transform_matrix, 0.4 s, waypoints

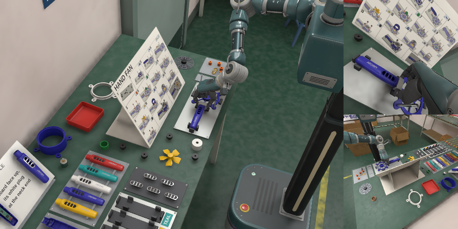R 422 39 789, 0 2 -100, 100 -1 0, 15, tips 14 28 123, 15 72 124, 6 45 63, -10 43 56, -22 42 51. Base. Camera 197 1239 1963, 20 -67 -72, -94 -34 5
matrix: 0.009 1.000 -0.002 0.422 1.000 -0.009 0.022 0.039 0.022 -0.002 -1.000 0.789; gripper: 0.015; thumb: 0.014 0.028 0.123; index: 0.015 0.072 0.124; middle: 0.006 0.045 0.063; ring: -0.010 0.043 0.056; little: -0.022 0.042 0.051
base: 0.000 0.000 0.000

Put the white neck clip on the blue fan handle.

matrix: 0.012 1.000 0.001 0.425 1.000 -0.012 0.022 0.038 0.022 0.001 -1.000 0.795; gripper: 0.004; thumb: 0.016 0.039 0.121; index: 0.016 0.059 0.123; middle: 0.006 0.046 0.062; ring: -0.010 0.043 0.055; little: -0.022 0.043 0.050
